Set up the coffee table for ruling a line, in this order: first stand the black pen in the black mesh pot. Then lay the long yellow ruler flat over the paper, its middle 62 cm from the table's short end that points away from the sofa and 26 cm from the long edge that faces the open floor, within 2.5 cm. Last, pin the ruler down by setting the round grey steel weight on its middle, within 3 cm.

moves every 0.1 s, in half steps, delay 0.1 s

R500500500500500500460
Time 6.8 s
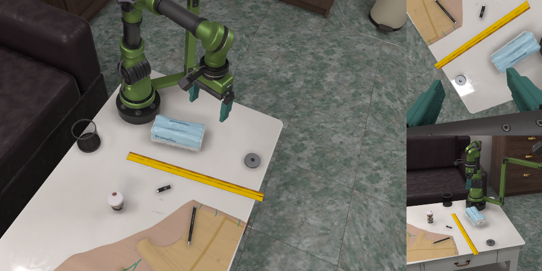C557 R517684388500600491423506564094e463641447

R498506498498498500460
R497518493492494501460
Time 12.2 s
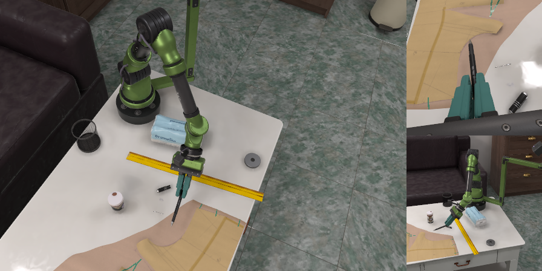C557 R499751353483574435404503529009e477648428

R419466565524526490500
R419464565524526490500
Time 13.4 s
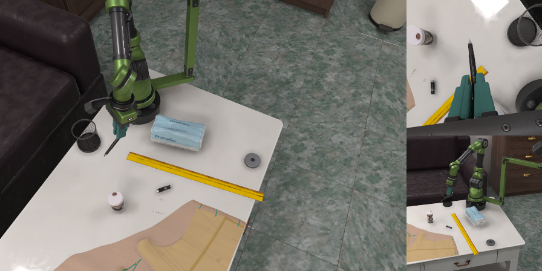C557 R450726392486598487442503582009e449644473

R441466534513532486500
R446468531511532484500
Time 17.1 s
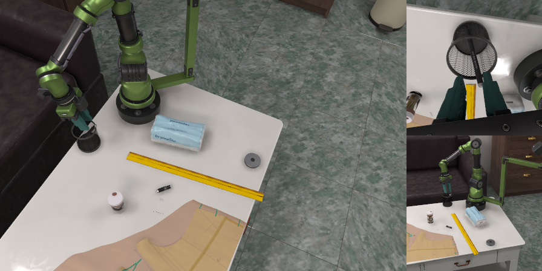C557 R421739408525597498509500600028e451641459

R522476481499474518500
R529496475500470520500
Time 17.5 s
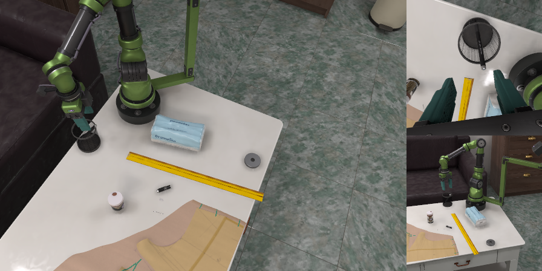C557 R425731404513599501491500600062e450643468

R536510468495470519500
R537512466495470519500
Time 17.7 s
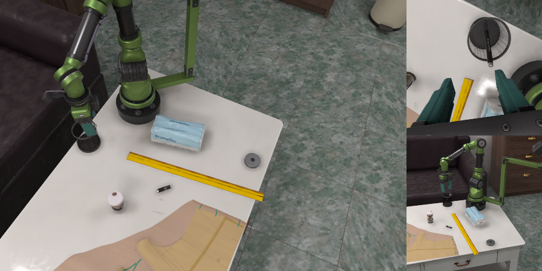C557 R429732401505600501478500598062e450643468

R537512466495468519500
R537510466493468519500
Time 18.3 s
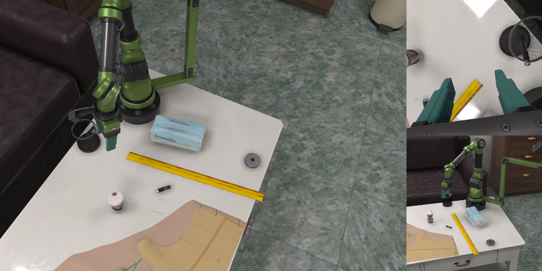C557 R441735389484598491445499583062e450642463

R541510465487468514500
R542508467488466512500
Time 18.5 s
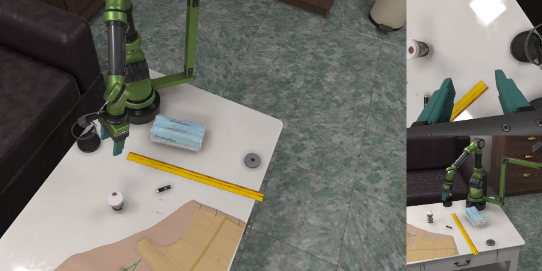C557 R446737385480597485435499576062e451642461

R542506467488466510500
R542506467486466508500
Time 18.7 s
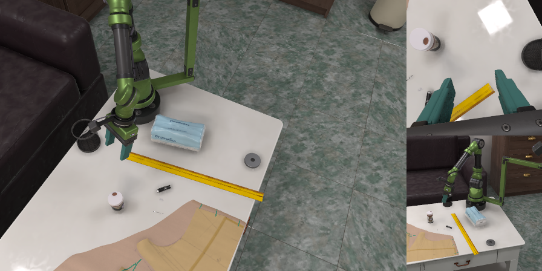C557 R450738381478595477426498567062e452641459

R542506467486466508500
R542504469486466508500
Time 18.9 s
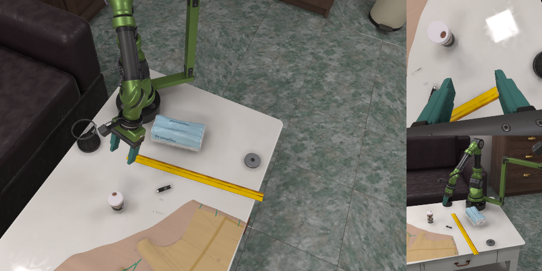C557 R455738378478593470417499556062e453641458

R544504469487466506500
R546502472485466503500
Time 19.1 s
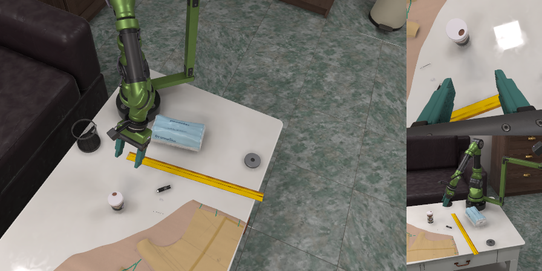C557 R460739374479590462411499545062e454641456

R543502473485466503500
R543500475485466503500
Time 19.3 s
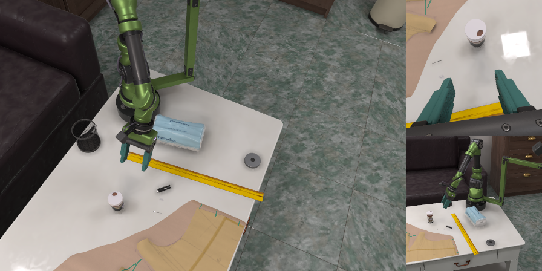C557 R465739371483588455406499533062e455641455

R543498477487466502500
R544498479488464500500
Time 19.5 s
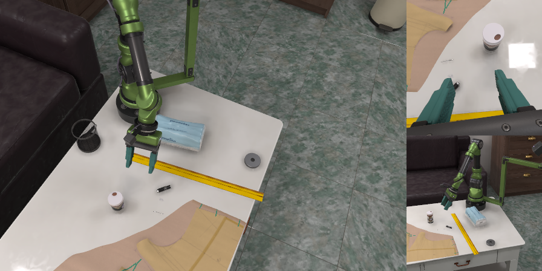C557 R470739368488585448402499520062e455641454

R544498479486464500500
R544496483488464498500
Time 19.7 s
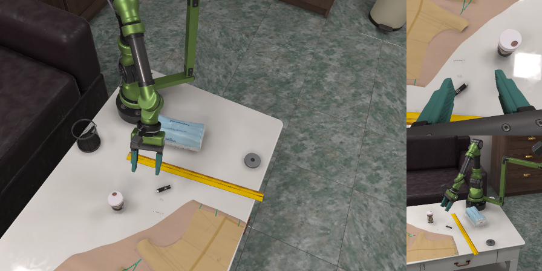C557 R475739365496583444400499507062e456641453

R543494485488464498500
R543494487488464498500
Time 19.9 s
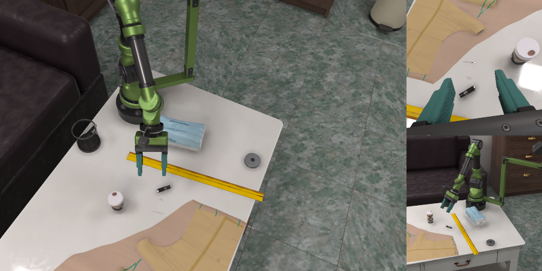C557 R480739363504580440400500493062e456641452

R540494491491464496500
R540492495491464494500
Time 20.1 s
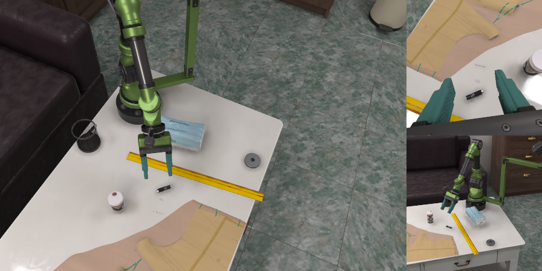C557 R484738362513577438402500479062e457641451

R539490499493464495500
R538490503492464497500
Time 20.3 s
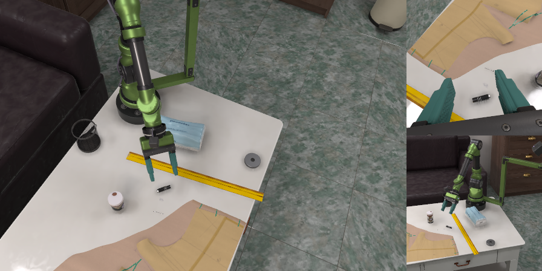C557 R489737361524575438406501465062e457641450

R537490507493464495500
R535488510495464495500
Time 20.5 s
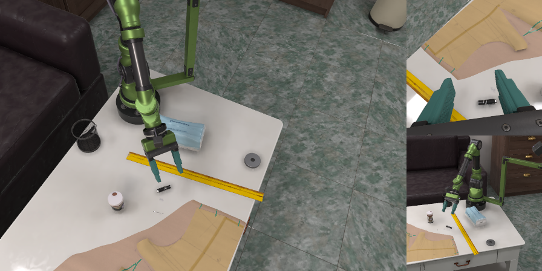C557 R493736361533573440412501453062e457641450

R532488516495464495500
R531492522497462495500
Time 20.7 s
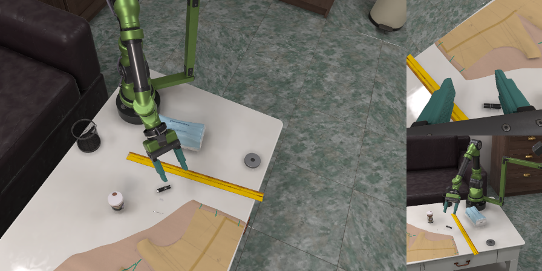C557 R497735363543571443419501441062e457641449

R528494527496462497500
R525498533496464497500
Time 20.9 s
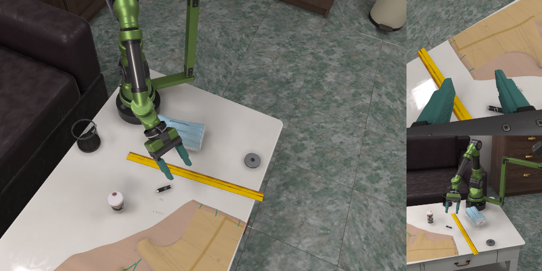C557 R501734365552569449429502430062e457641449

R524504539497464495500
R521520544496462497500
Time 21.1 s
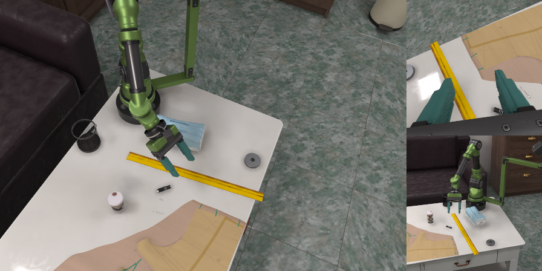C557 R504734369559568456440501420062e457641449

R518536546496464497500
R517558540498468498500
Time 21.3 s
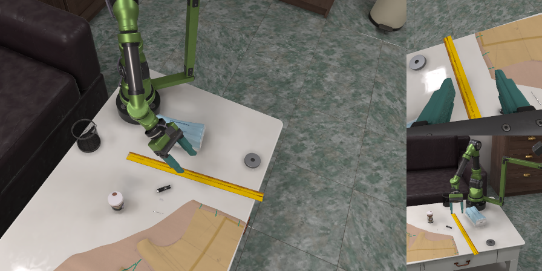C557 R506736373566567464452500412062e458641447

R515572527499474496500
R512560514499484496500
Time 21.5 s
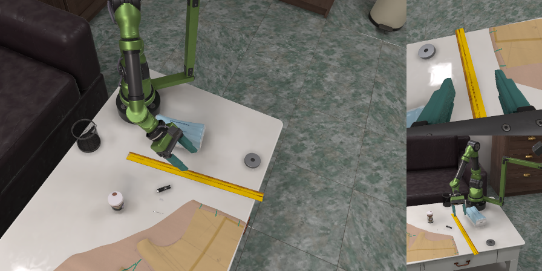C557 R508742378570566472463500407062e461642440

R507538505498492498500
R502518500
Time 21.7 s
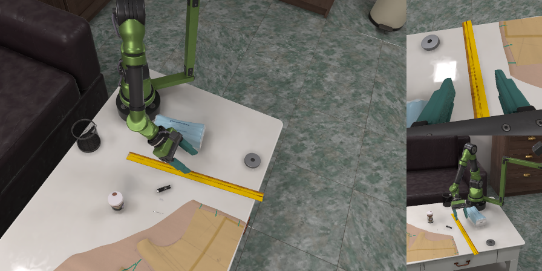C557 R509749380573564477470500405062e464644431

hold
hold
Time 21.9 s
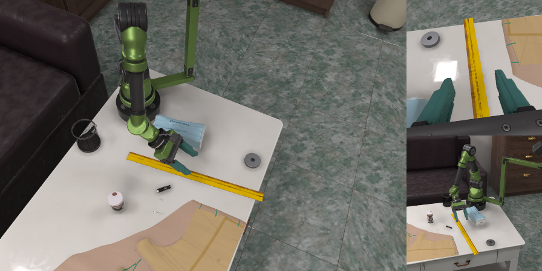C557 R510751380574564478471500404062e465645428

R511514498500500500490
R523530496e528516468
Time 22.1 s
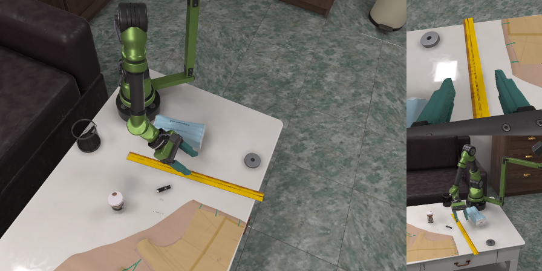C557 R510751380574564478471500404062e465645428

R527550495
R525566494
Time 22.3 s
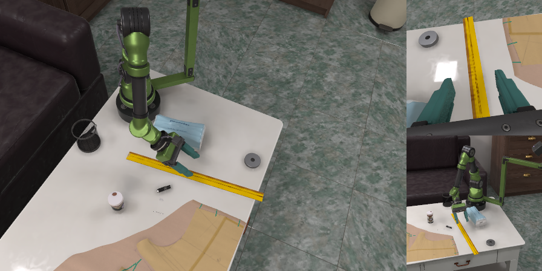C557 R512755379574564478471500404062e468647424

R515566497
R504554499
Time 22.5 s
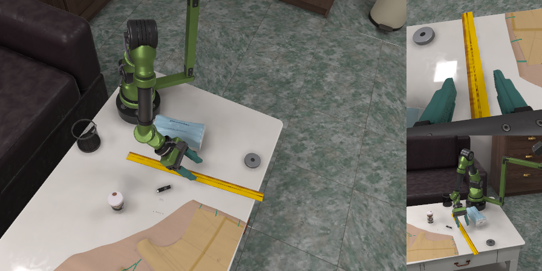C557 R515762379574564478471500404052e473652417

R500534500
R500518500
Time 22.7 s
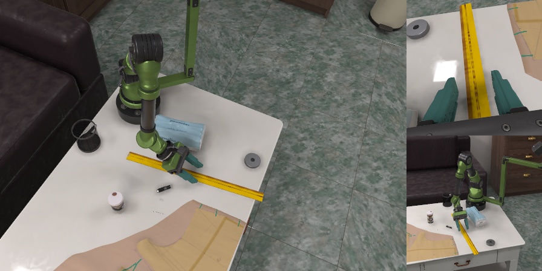C557 R516768379574564478471500404052e476656411

hold
hold
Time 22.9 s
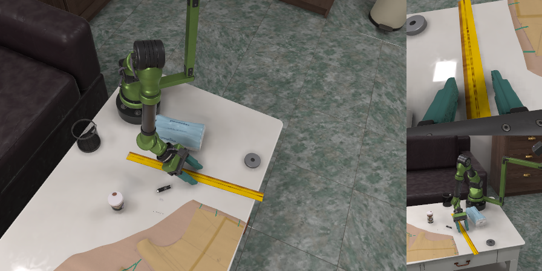C557 R516770379574564478471500404052e477658408

R500502500500500500460
R500502500500500500460
R500500500500500500460
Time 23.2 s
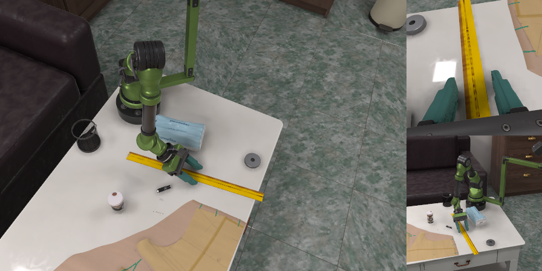C557 R516770379574564478471500404052e477658408

hold
R500502500500500500460
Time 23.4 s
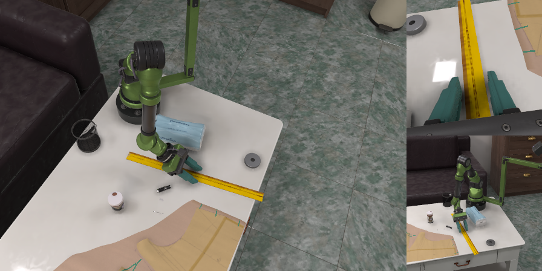C557 R516770379574564478471500404034e477658408

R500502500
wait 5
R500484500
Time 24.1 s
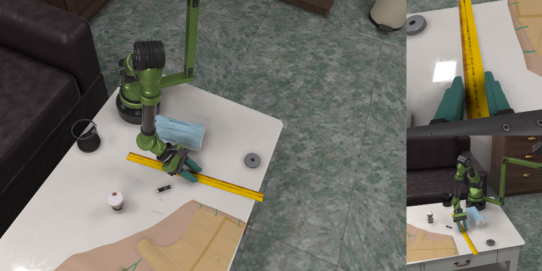C557 R516770379574564478471500404032e477658408

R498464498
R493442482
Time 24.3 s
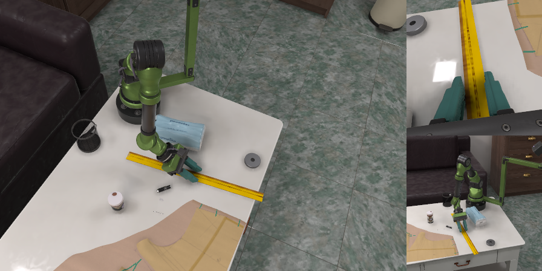C557 R516769379574564478471500404032e476657410

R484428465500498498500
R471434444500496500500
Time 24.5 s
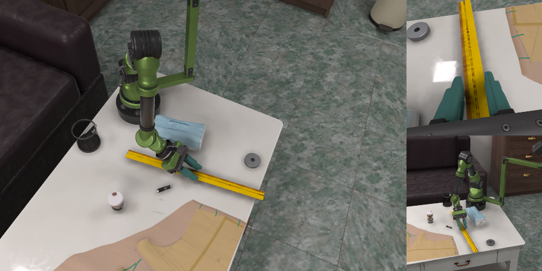C557 R515763377574564478471500404032e473653415

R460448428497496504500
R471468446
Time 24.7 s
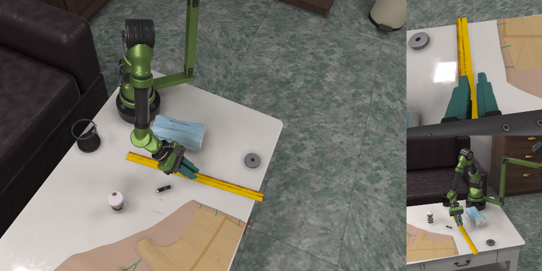C557 R512755371574564479472500404007e470650419

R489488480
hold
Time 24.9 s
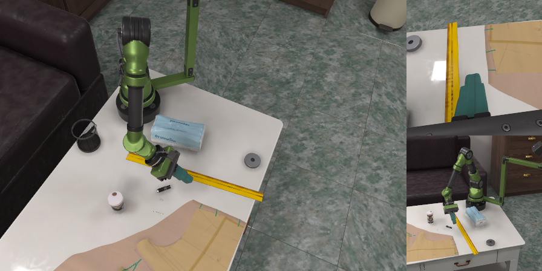C557 R508751364573565479473498404000e468649420

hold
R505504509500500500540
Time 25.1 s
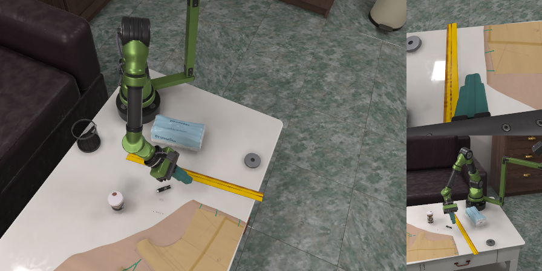C557 R508751364573564479473498404000e468649419

R509508518500500500540
R513514529500502500540
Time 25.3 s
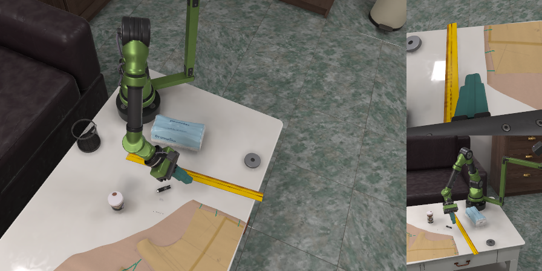C557 R508752365573565479473498404000e468649420

R518520536500502500540
R518524538500502500540
